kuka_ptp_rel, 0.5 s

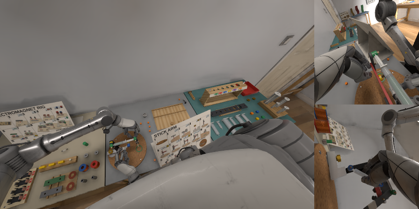R joints 12 5 -91 61 -99 -85 82, 375 98 116, 96 -20 -20, 28 64 72, 10, tips 16 37 135, 25 63 136, 7 63 135, -11 47 60. L joints 48 37 -73 109 87 -56 -24, 420 8 161, -31 4 -95, 14 99 0, 11, tips 16 -37 134, 24 -64 136, 7 -64 135, -11 -65 131. Torso joints 915. Base. Head -24 52. Camera 123 -29 827, 56 -25 -79, -41 -91 0

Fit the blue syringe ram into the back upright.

R: PTP_REL {A1 0.22, A2 0.05, A3 0.59, A4 0.45, A5 0.81, A6 0.71, A7 -0.69}
R: GRIP(0.0)
R: SET_thumb({thumb_x 1.0, thumb_y 0.1, thumb_z 0.1})
L: GRIP(10.5)
L: SET_index({index_x 0.9, index_y 0.3, index_z -1.1})
